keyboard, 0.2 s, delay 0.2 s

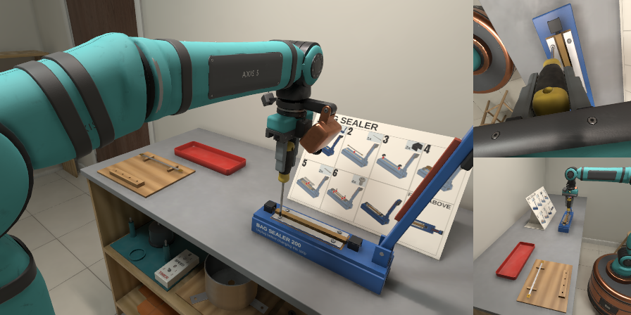R 121 297 609, -1 100 0, 70 0 72, 31. Base. Camera 518, 1 42 91, 100 -2 0

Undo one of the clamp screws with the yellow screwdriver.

> f1 q20 x31
